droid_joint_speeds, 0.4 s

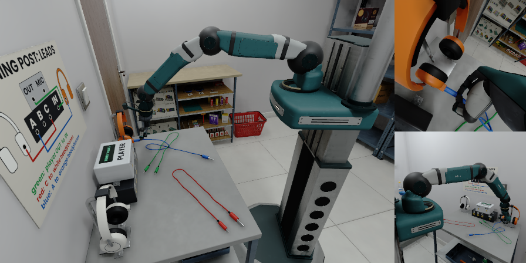R joints 3 73 58 39 78, 731 -5 57, 5 59 -81, 21 -80 -57, 0, tips 17 36 106, 19 53 108, 7 44 64. Torso joints 809. Base. Camera 362 788 594, 10 -85 -51, -99 -10 -4

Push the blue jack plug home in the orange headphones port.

[0.02, -0.09, 0.17, -0.09, -0.01, 0.94, -0.005, -0.038, 0.010, -0.006, 0.042, 0.011, 0.000, 0.000, 0.004, 0.000, 0.001, 0.000, 0.005]
